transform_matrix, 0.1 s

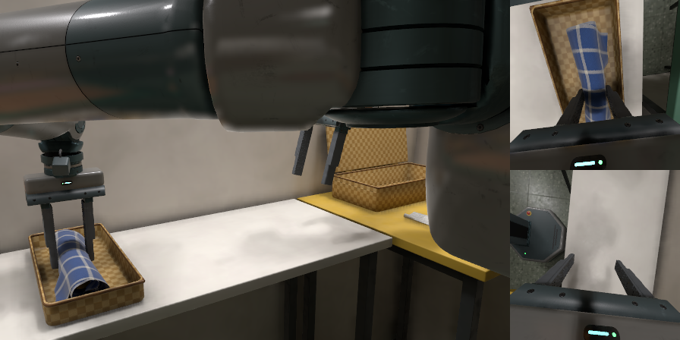R 594 -122 150, 0 26 -97, 100 -2 0, 100. L 672 394 33, 0 0 -100, -1 100 0, 51. Base. Camera -124 472 363, 83 -51 -21, -52 -85 0
right matrix: 0.015 1.000 0.003 0.594 0.965 -0.015 0.260 -0.122 0.260 -0.001 -0.966 0.150; gripper: 0.100
left matrix: -1.000 -0.013 0.001 0.672 -0.013 1.000 0.002 0.394 -0.001 0.002 -1.000 0.033; gripper: 0.051
base: 0.000 0.000 0.000

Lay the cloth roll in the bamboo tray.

right matrix: 0.015 1.000 0.003 0.594 0.965 -0.015 0.261 -0.122 0.261 -0.001 -0.965 0.150
left matrix: -1.000 -0.012 0.002 0.672 -0.012 1.000 0.003 0.395 -0.002 0.003 -1.000 0.033; gripper: 0.066
